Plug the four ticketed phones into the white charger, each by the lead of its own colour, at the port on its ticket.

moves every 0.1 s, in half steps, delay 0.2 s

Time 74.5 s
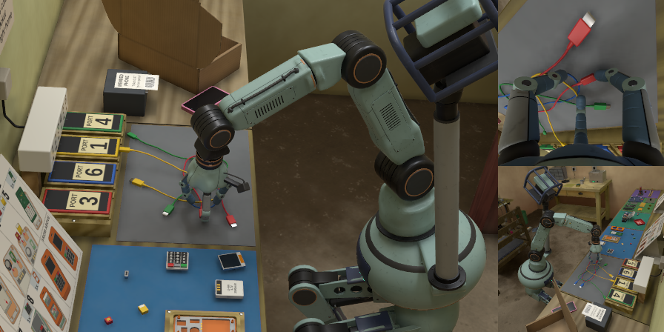C538 R502806602499599517417508445049t500468646i528516647m472516647e577716626

R500480500494500499500
R500474502492500499500
R500478502
R500486500496500500500
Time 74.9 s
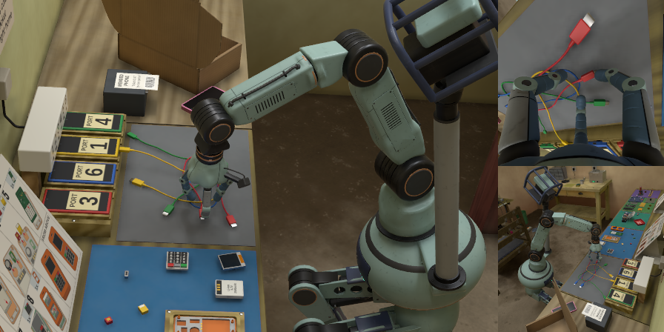C538 R502803602499599514417507445049t500468646i528516647m472516647e578715626

hold
hold
Ri499500500m501500500
R500502500498508500500t500504500i496498500m504498500
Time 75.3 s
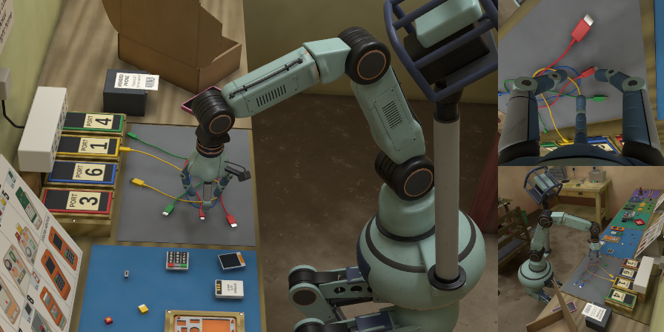C538 R502800602499599511417505444049t500468646i528516647m472516647e579714628

R498506498496516498500
R496510496494524499500t500504500i496498500m504497500
R496512494492532501500t500501500i499499500m501499500
R498514494490534501500t500504499i495497498m505497498
